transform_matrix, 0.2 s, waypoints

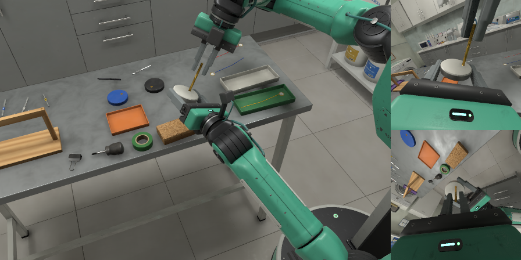R 490 -391 1114, 47 9 -88, -75 56 -34, 17. L 540 -380 1051, 20 -98 0, -87 -18 -46, 69. Camera 754 255 1646, -24 -63 -74, -93 37 0
right matrix: -0.461 -0.754 0.468 0.490 -0.824 0.559 0.090 -0.391 -0.329 -0.345 -0.879 1.114; gripper: 0.017
left matrix: -0.455 -0.867 0.204 0.540 -0.091 -0.182 -0.979 -0.380 0.886 -0.464 0.004 1.051; gripper: 0.069

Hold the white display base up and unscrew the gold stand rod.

right matrix: -0.490 -0.737 0.466 0.490 -0.803 0.589 0.088 -0.391 -0.339 -0.332 -0.880 1.114
left matrix: -0.455 -0.867 0.203 0.540 -0.090 -0.182 -0.979 -0.380 0.886 -0.463 0.005 1.051; gripper: 0.059
